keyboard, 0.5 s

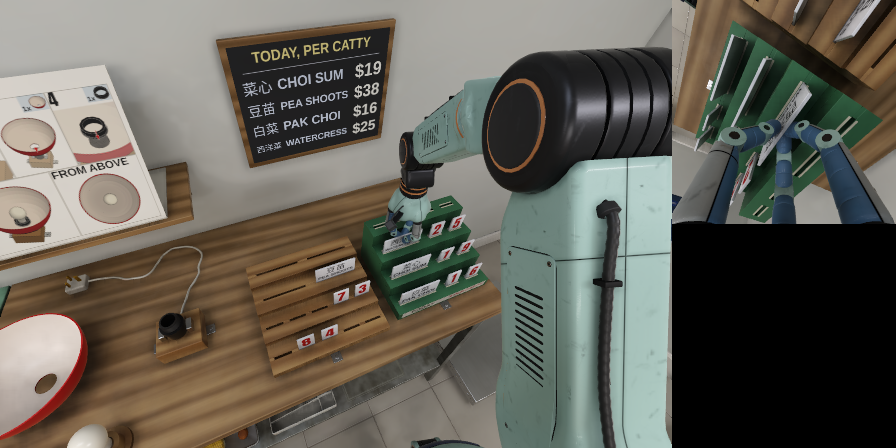R 171 581 484, 2 100 -1, -39 2 92, 2, tips 0 -12 147, 6 4 146, -6 4 146. Base. Head -10 48. Camera 1535, 0 74 67, 100 0 0

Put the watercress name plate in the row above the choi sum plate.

> a2 r36 s1 z23 thumb 0 -8 0 index 11 6 1 middle -10 6 1
